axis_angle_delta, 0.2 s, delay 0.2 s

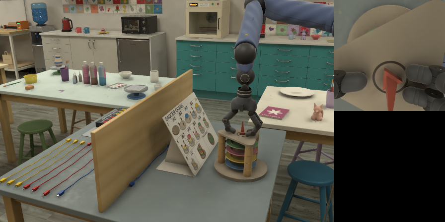R 556 -63 177, 0 0 -100, -100 0 0, 44, tips 0 -39 159, 15 28 160, -15 28 160. Base. Camera 312 1338 786, 37 -86 -34, -92 -39 -2

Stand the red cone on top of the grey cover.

position: -0.1 0.0 1.9; rotation: -0.29 0.90 0.31 0.1; gripper: 3.5; thumb: 0.0 0.8 -0.1; index: 0.0 -0.3 -0.1; middle: 0.0 -0.2 -0.1
base: 0.0 0.0 0.0
